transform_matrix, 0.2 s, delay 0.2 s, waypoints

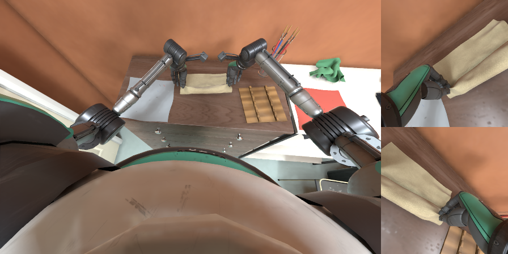R 554 -118 201, -25 -5 -97, 95 18 -26, 0, tips 15 41 126, 22 53 126, 3 50 126, -12 47 122, -28 49 109. L 511 116 200, -27 -5 -96, -95 -17 27, 0, tips 15 -40 126, 22 -52 126, 5 -50 126, -13 -47 122, -28 -49 109. Base. Head 9 66. Camera 72 9 719, 38 6 -92, 15 -99 0
right matrix: -0.186 0.949 -0.255 0.554 0.983 0.179 -0.048 -0.118 0.000 -0.259 -0.966 0.201; gripper: 0.000; thumb: 0.015 0.041 0.126; index: 0.022 0.053 0.126; middle: 0.003 0.050 0.126; ring: -0.012 0.047 0.122; little: -0.028 0.049 0.109
left matrix: 0.178 -0.947 -0.269 0.511 -0.984 -0.172 -0.046 0.116 -0.003 0.273 -0.962 0.200; gripper: 0.000; thumb: 0.015 -0.040 0.126; index: 0.022 -0.052 0.126; middle: 0.005 -0.050 0.126; ring: -0.013 -0.047 0.122; little: -0.028 -0.049 0.109
base: 0.000 0.000 0.000
head: 0.150 1.148

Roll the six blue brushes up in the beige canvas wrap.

right matrix: -0.186 0.939 -0.291 0.560 0.983 0.178 -0.054 -0.118 0.001 -0.296 -0.955 0.198; thumb: 0.016 0.055 0.121; index: 0.021 0.043 0.123; middle: 0.004 0.046 0.124; ring: -0.012 0.048 0.122
left matrix: 0.178 -0.936 -0.304 0.517 -0.984 -0.168 -0.058 0.118 0.003 0.310 -0.951 0.197; thumb: 0.016 -0.055 0.121; index: 0.021 -0.043 0.123; middle: 0.004 -0.048 0.124
head: 0.147 1.147
